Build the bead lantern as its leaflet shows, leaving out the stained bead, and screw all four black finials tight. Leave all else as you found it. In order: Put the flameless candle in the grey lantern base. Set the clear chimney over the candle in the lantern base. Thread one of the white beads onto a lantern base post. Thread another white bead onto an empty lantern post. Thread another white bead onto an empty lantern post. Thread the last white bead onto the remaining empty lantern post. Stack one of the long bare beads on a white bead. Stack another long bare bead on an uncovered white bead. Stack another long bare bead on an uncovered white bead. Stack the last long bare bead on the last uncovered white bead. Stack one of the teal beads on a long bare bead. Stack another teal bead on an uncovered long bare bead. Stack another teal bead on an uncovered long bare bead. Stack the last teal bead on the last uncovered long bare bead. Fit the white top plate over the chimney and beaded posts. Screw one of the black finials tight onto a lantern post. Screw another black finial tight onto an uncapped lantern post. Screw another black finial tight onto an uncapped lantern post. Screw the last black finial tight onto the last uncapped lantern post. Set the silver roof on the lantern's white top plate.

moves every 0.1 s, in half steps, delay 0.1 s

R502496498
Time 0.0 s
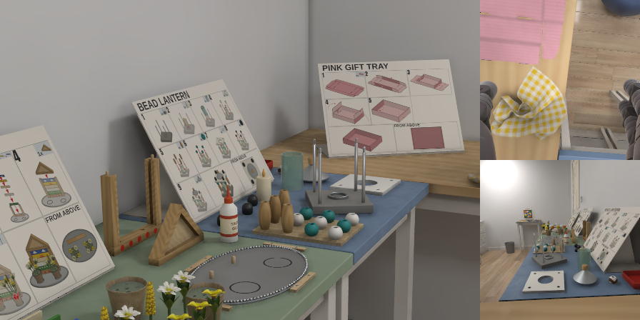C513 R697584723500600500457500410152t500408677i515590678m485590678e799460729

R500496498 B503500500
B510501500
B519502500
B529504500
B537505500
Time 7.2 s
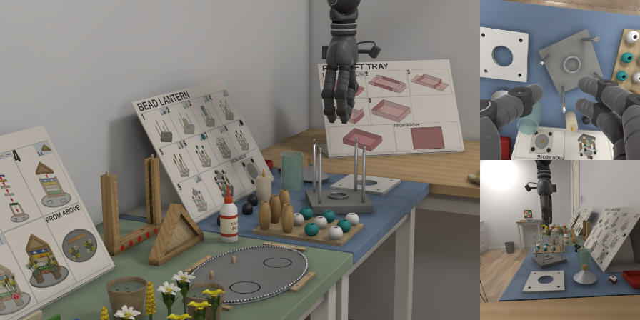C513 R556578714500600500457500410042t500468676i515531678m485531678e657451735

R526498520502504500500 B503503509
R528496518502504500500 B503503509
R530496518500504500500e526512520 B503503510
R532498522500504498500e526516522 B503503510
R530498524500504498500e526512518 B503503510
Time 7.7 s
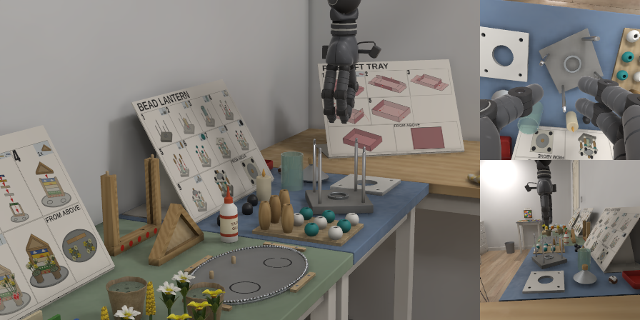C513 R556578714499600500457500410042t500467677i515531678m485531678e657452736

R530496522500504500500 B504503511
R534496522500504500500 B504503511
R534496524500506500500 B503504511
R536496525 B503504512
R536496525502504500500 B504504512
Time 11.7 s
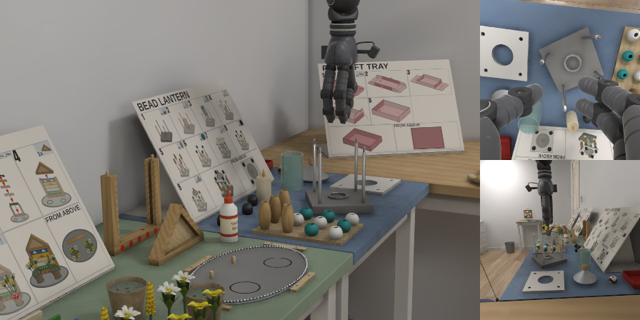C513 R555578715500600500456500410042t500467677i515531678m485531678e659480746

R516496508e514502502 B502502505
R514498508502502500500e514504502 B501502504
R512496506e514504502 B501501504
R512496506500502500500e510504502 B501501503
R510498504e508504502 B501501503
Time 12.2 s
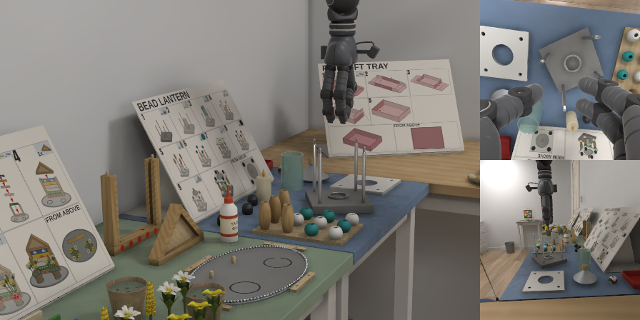C513 R555578715500600500457500410042t500467677i515531678m485531678e658480744

R508496502e506504502
R506496500 B501500502
R506496500
hold
hold
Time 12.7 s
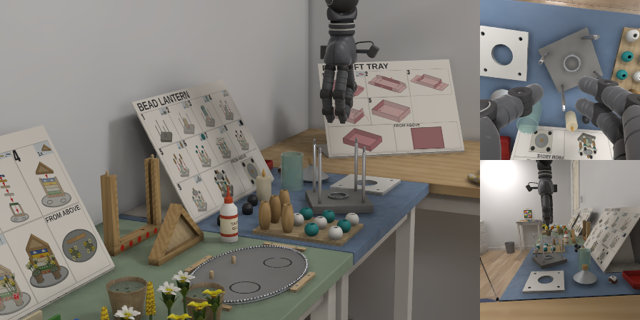C513 R555578715500600500457500410042t500467677i515531678m485531678e658480744

R482504502e480474490
R460512507e460444479
R446520509500498500500e444428469
R442528511e435428463
R438532513500498502500e427432459
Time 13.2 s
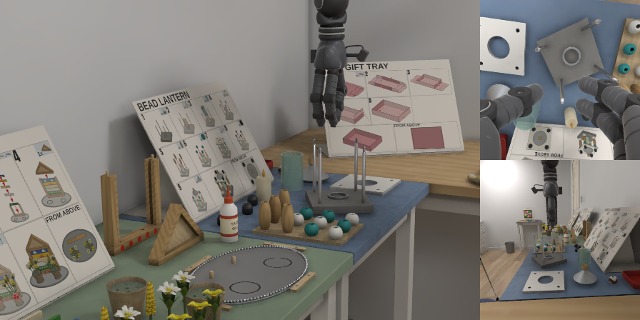C513 R546582716501600500458500409042t500467677i515532678m485532678e646464737

R434536513e421450461
R432538513500498504500e413458457
R426544515500496504500e405468455
R422546515e406496467
R420550517500498504500
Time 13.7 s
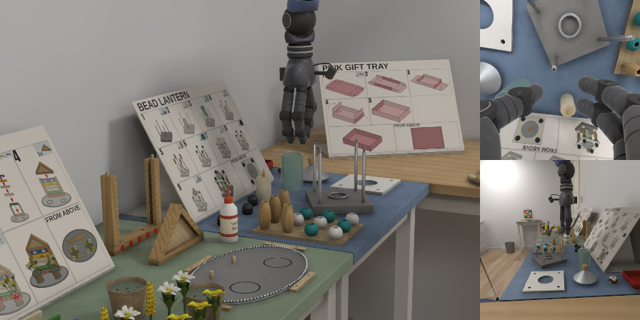C513 R530592720502600500460501409042t500467677i515532678m485532678e626453726

R422552517500498504500
R434546515500498504500
R452534509
R474516504
hold
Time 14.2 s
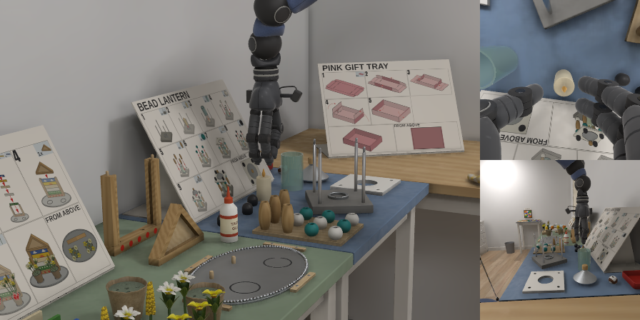C513 R511606724501600500461500408042t500467677i515532678m485532678e605459721

hold
hold
R500518496
R500536494
R502546494
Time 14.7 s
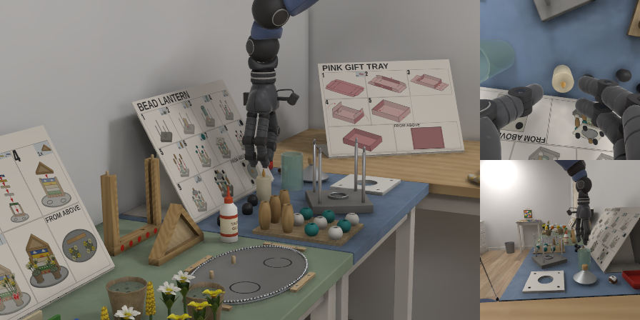C513 R510609724500600500461500408042t500467677i515532678m485532678e603462721

R502542496
R502536496
R502526498
R502510498
R502500498
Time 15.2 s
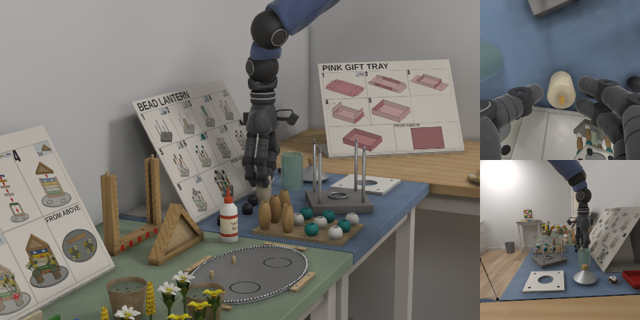C513 R510619723500600500461500408042t500467677i515532678m485532678e601466722

hold
hold
Rt500505500i500496500m500496500
hold
Rt500505500i500496500m500496500
Rt500505500i500496500m500496500
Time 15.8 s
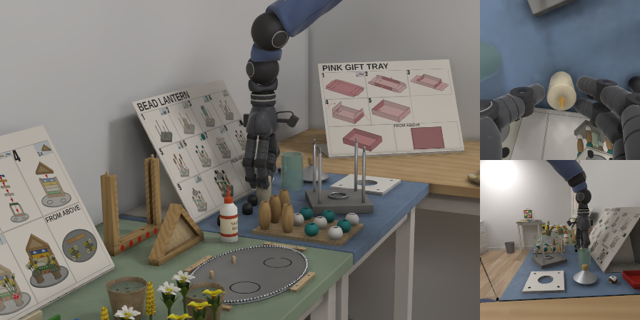C513 R510619723500600500461500408036t500471676i515529678m485529678e601466722

Rt500505500i500496500m500496500
Rt500505500i500496500m500496500
Rt500499500i500496500m500501500
Rt500504498i500498499m500498499
Rt500509497i500495498m500494498
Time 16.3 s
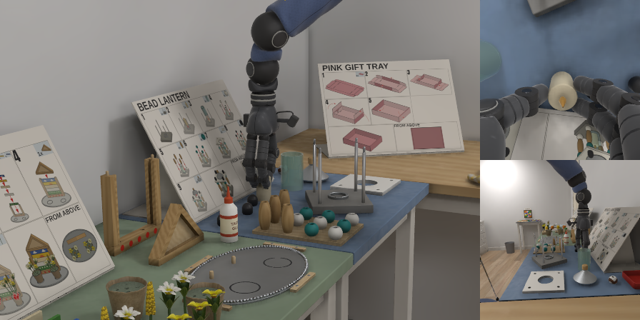C513 R510619723500600500461500408029t500474677i515525678m485526678e601466722

Rt500511496i500494498m500492498
R502482498t500508498i500495499m500494499
R504458498500498500500i500494499
R510428494i500494498
R520402490500496500500m500493498
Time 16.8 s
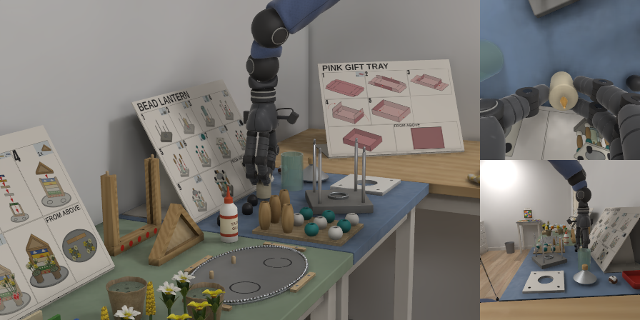C513 R510616723500600500462500408027t500476676i515525678m485526678e602465722

R532392486500494500500t500508497i500493498
R546394483500492498500t500510497i500492498m500492498
R560404479500490498500t500511496
R570412473500488498500i500491497m500491497e570452497
R582428469500486498500
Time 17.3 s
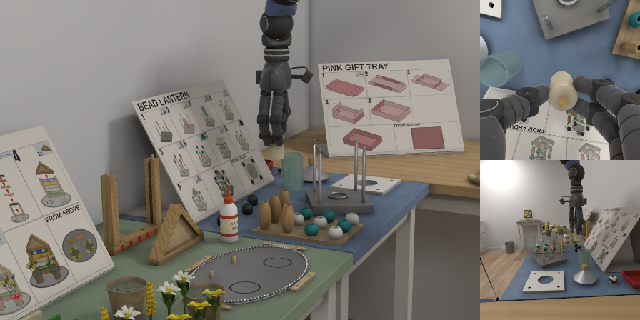C513 R521588719499600500468499405026t500477676i515525678m485525678e624448723

R590444465500484498500
R597468463500482498500
R599500463500482496500
R590536465500484496500
R570570471500488498500
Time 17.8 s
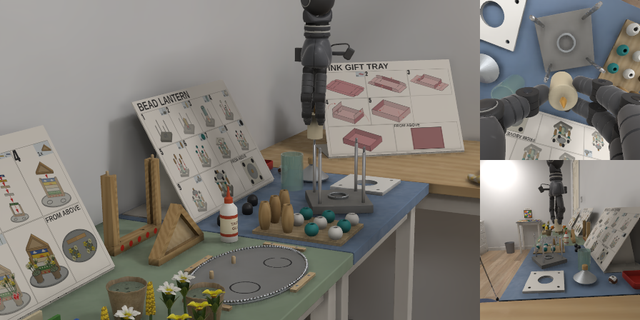C513 R545581710499600500483500401026t500477676i515525677m485525678e645446726

R546584481500492498500e498544528
R524576490e482540522
R512552494500498498500
R506522494
hold
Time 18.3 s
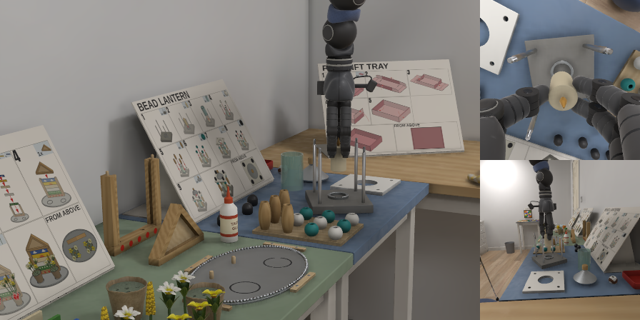C513 R553599707500600500488500401026t500477676i515525677m485525678e643454731

hold
hold
R500520500498500502500
R498544500
R500552500
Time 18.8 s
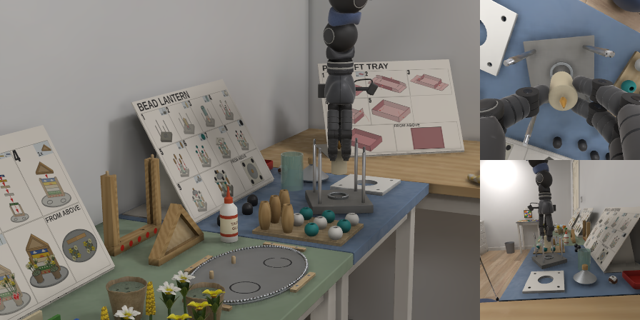C513 R553602707499600500488499401026t500477676i515525677m485525678e642457733

R502542500
R504528498
R504520496
R502516496
R502516498
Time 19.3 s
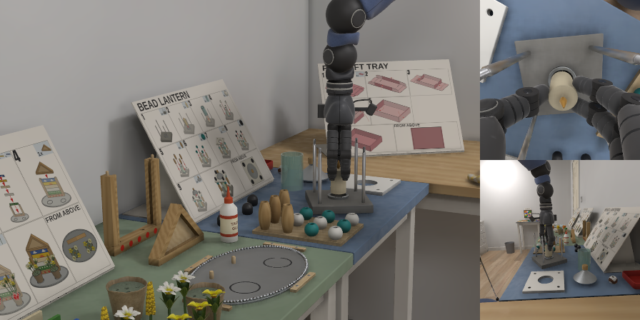C513 R553612707499600499488499401026t500477676i515525677m485525678e639463735

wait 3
R502498498t500508498i500494499m500494499
Rt500503499i500498499m500498499
Rt500499500i500501500m500501500
Rt500498500i500502500m500502500
Rt500497500i500503500m500503500
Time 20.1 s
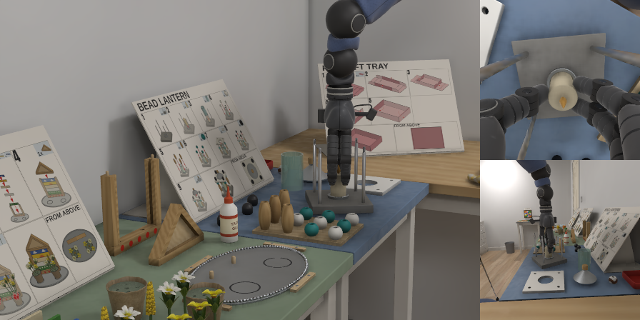C513 R553614708499600499488499401028t500475676i515526677m485526678e638464735

Rt500496500i500504500m500504500
Rt500486500i500513500m500513500
Rt500483500i500515500m500515500
hold
Rm500506500
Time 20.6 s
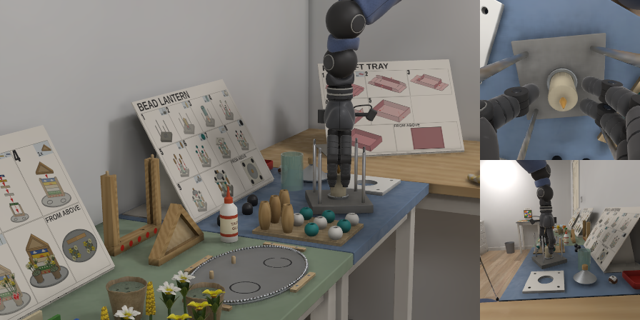C513 R553614708499600499488499401060t500458676i515540678m485541678e638464735

hold
hold
R500494498
R500474498
R502448498e514472488
R500422502e520454480
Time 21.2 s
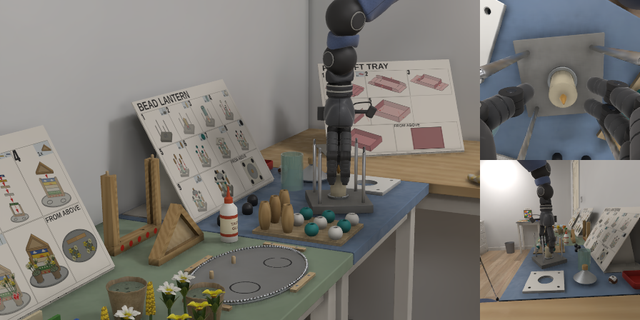C513 R553609708499600499488499401064t500456676i515543678m485542678e640460734

R496408508e522450478
R482410528502500498500e514458480
R471426550e502470484
R459446569e488482486
R455460579e478490490
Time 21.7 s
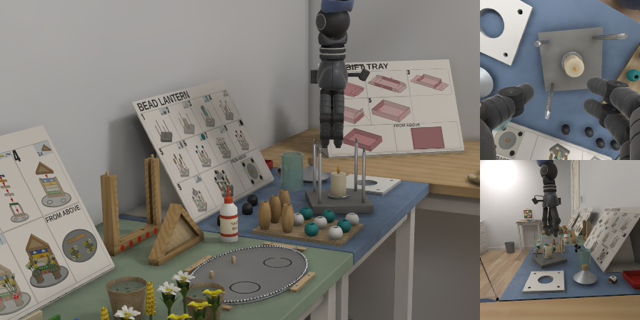C513 R547589718500600500488500401064t500456676i515543678m485542678e643449729

R453476583e466500494
R453486585e458506497
R453504585e450516499
R455520583e446526501
R459542573e444538507
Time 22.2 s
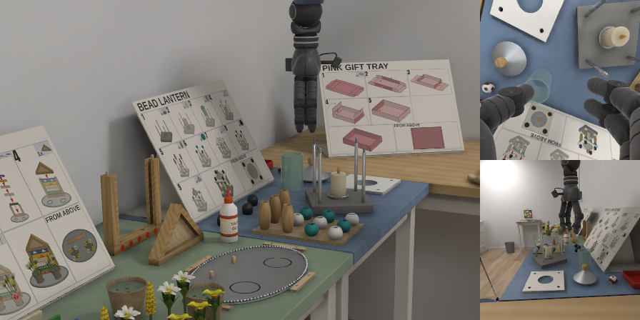C513 R534588740501600500488500401064t500456676i515543678m485542678e632451727

R467556558e446546511
R483560536502502502500e460546513
R494550516
R500526502
hold
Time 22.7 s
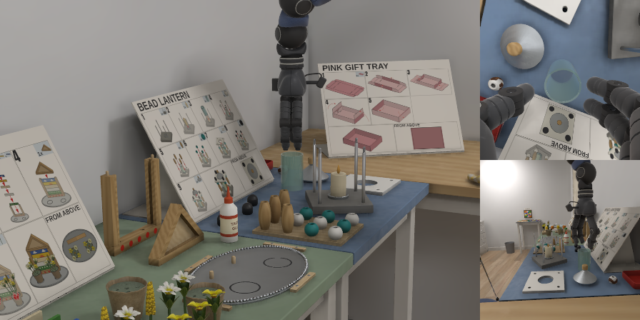C513 R529602750501600500487500401064t500456676i515543678m485542678e624458729

hold
hold
R500514496
R500530496
R502538496
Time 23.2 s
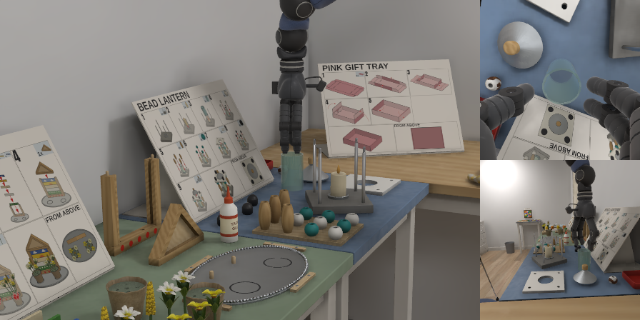C513 R528604749500600500488500401064t500456676i515543678m485542678e624460729

R502534496
R502526496
R502518498
R502508498
hold
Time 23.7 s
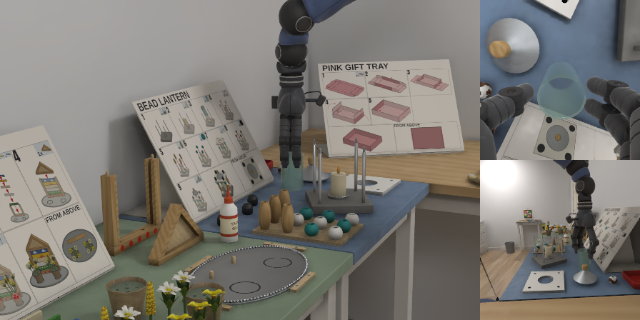C513 R528612749500600500487500401064t500456676i515543678m485542678e621465731

hold
hold
Rt500505500i500495500m500495500
hold
hold
Rt500505500i500496500m500495500
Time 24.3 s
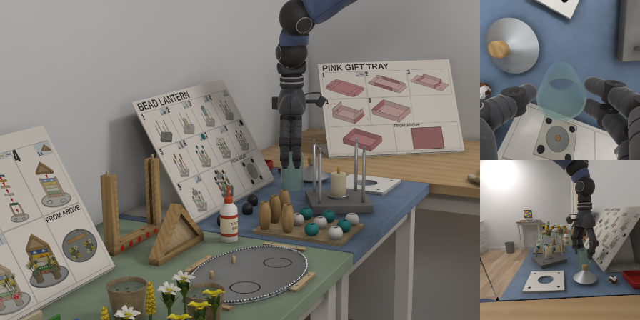C513 R528612749500600500488500401057t500460676i515539678m485539678e621465731

Rt500505500i500496500m500495500
Rt500505500i500496500
Rt500501500i500500501m500499500
Rt500505499i500497500m500497500
Rt500509498i500493499m500493499
Rt500512497i500491498m500491498
R502484498m500491498
R502458496t500513497i500490498m500490498
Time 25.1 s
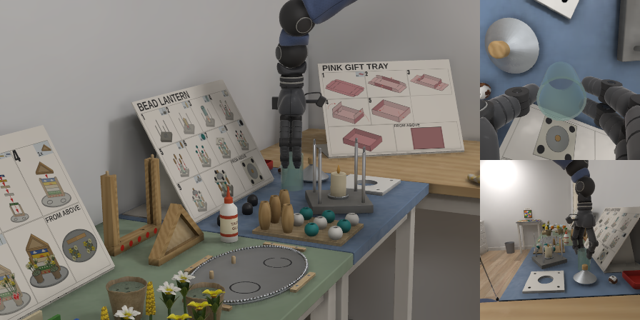C513 R528612749500600500487500401050t500464676i515536678m485536678e621465731

R504428492
R508402488t500512497
R514392480
R520392468
R527400454e534448480
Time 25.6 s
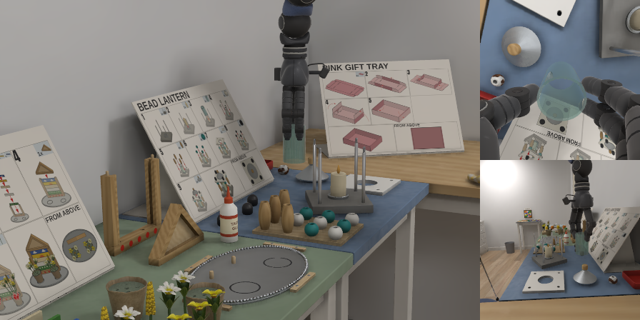C513 R530591746499600500488500401049t500464676i515536678m485536678e629455728

R535408441e538450479
R541422429e544458483
R549438417e546468489
R555460409498502498500e544480495
R557482405
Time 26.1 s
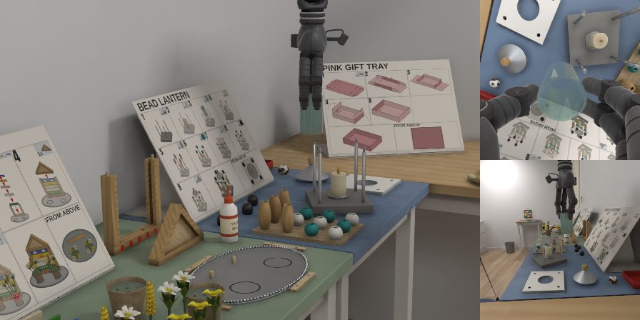C513 R542571726499600501487501401049t500464676i515536678m485536678e646441724

R555510407
R551538413
R539556433
R523560460
R512542482
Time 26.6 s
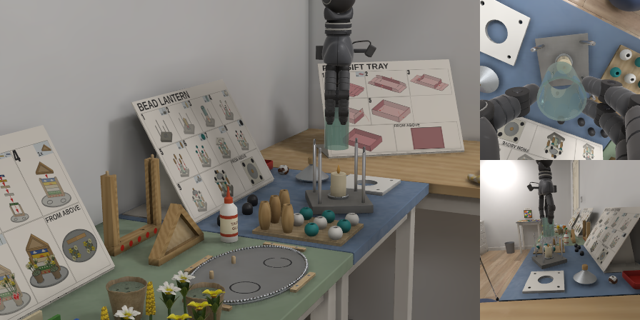C513 R552579708499600501487501401049t500464676i515536678m485536678e650444726

R506518492
R504500496
hold
hold
R500520498
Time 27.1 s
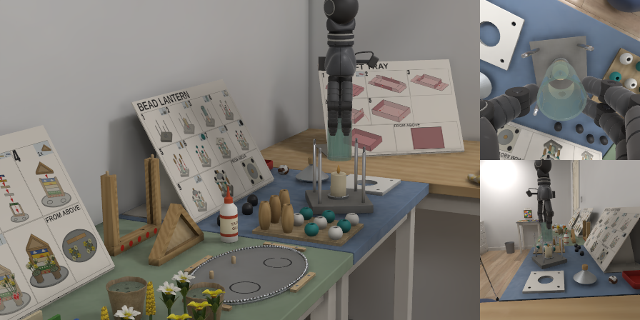C513 R553583707500600500487500401049t500464676i515536678m485536678e649447728

R498546500
R500564500498500500500e476540520
R502568500e476542520
R504558498
R504546496
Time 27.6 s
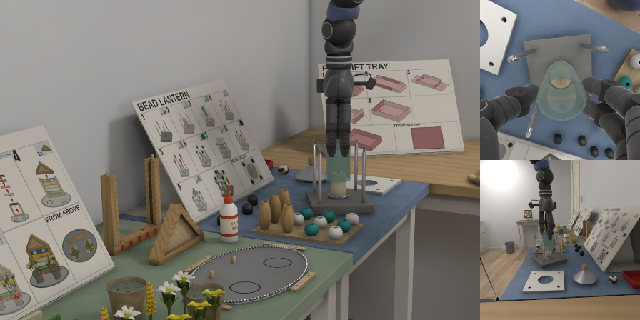C513 R553598707500600499487499401049t500464676i515536678m485536678e644454731

R502532496
R502522496
R502518498
R502516498
hold
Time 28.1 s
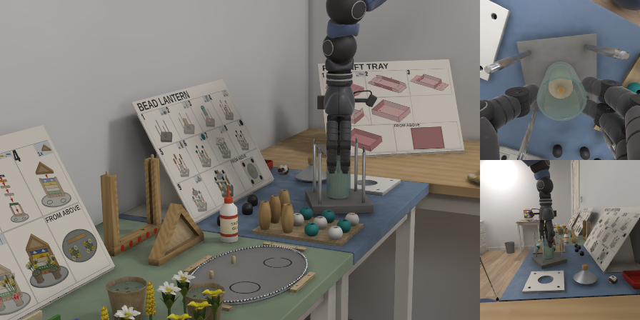C513 R553606707500600499487499401049t500464676i515536678m485536678e641459734

R502500498
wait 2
Rt500509498i500493498m500492498
Rt500503500i500497500m500497500
Rt500499500i500501500m500501500
Rt500498500i500502500m500502500
Rt500497500i500503500m500503500
Rt500496500i500504500m500504500
Rt500494500i500506500m500506500
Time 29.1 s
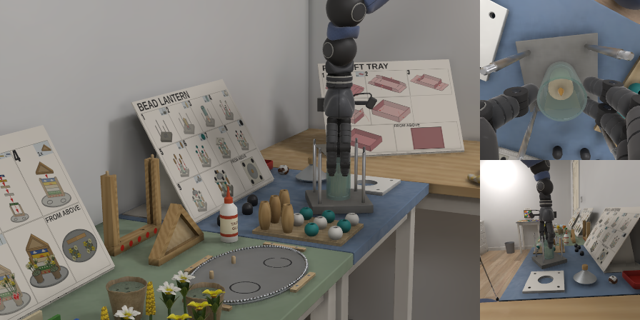C513 R553607707500600499487499401055t500461676i515539678m485538678e641461734

Ri500504500m500504500
hold
hold
R502494498
R502480498
R502466498502500500500
